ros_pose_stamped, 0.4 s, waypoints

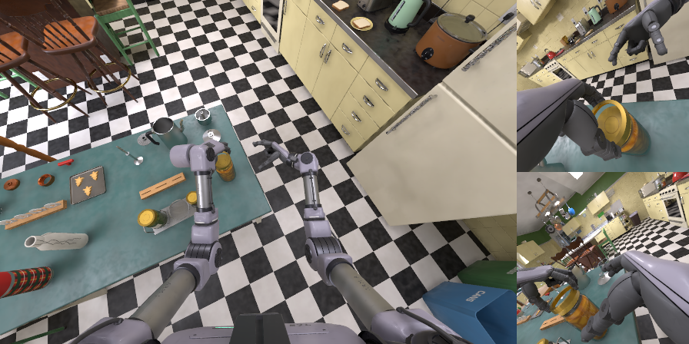R 564 -12 203, -14 93 -32, 99 15 0, 96, tips 15 -12 123, 26 106 124, 5 106 125, -11 40 66, -27 38 59. L 552 153 198, 0 0 -100, -84 55 0, 79, tips 15 1 124, 25 -93 125, 5 -93 125, -12 -43 56, -28 -40 51. Base. Camera 216 -2 888, 37 -1 -93, -3 -100 0
right_pose: {position: {x: 0.5641, y: -0.0118, z: 0.2026}, orientation: {x: -0.529, y: -0.619, z: -0.380, w: 0.440}}
right_gripper: {position: 0.0960}
right_thumb: {thumb_x: 0.0147, thumb_y: -0.0123, thumb_z: 0.1229}
right_index: {index_x: 0.0260, index_y: 0.1061, index_z: 0.1242}
right_middle: {middle_x: 0.0050, middle_y: 0.1063, middle_z: 0.1254}
right_ring: {ring_x: -0.0113, ring_y: 0.0401, ring_z: 0.0660}
right_little: {little_x: -0.0271, little_y: 0.0378, little_z: 0.0592}
left_pose: {position: {x: 0.5522, y: 0.1535, z: 0.1979}, orientation: {x: 0.475, y: -0.880, z: 0.001, w: 0.001}}
left_gripper: {position: 0.0790}
left_thumb: {thumb_x: 0.0152, thumb_y: 0.0007, thumb_z: 0.1245}
left_index: {index_x: 0.0247, index_y: -0.0933, index_z: 0.1252}
left_middle: {middle_x: 0.0050, middle_y: -0.0933, middle_z: 0.1252}
left_ring: {ring_x: -0.0118, ring_y: -0.0430, ring_z: 0.0557}
left_little: {little_x: -0.0278, little_y: -0.0405, little_z: 0.0511}
base: {forward: 0.0000, left: 0.0000, turn_left: 0.000}

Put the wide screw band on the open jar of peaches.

right_pose: {position: {x: 0.5708, y: 0.0741, z: 0.1546}, orientation: {x: -0.503, y: -0.631, z: -0.370, w: 0.461}}
right_thumb: {thumb_x: 0.0148, thumb_y: -0.0124, thumb_z: 0.1231}
right_index: {index_x: 0.0264, index_y: 0.1061, index_z: 0.1244}
right_middle: {middle_x: 0.0050, middle_y: 0.1068, middle_z: 0.1253}
right_ring: {ring_x: -0.0114, ring_y: 0.0401, ring_z: 0.0655}
right_little: {little_x: -0.0272, little_y: 0.0379, little_z: 0.0591}
left_pose: {position: {x: 0.5522, y: 0.1535, z: 0.1959}, orientation: {x: 0.475, y: -0.880, z: 0.001, w: 0.000}}
left_gripper: {position: 0.0642}
left_thumb: {thumb_x: 0.0171, thumb_y: -0.0233, thumb_z: 0.1244}
left_index: {index_x: 0.0238, index_y: -0.0798, index_z: 0.1253}
left_middle: {middle_x: 0.0050, middle_y: -0.0819, middle_z: 0.1245}
left_ring: {ring_x: -0.0116, ring_y: -0.0422, ring_z: 0.0556}
left_little: {little_x: -0.0274, little_y: -0.0396, little_z: 0.0510}
base: {forward: -0.0003, left: 0.0001, turn_left: -0.001}
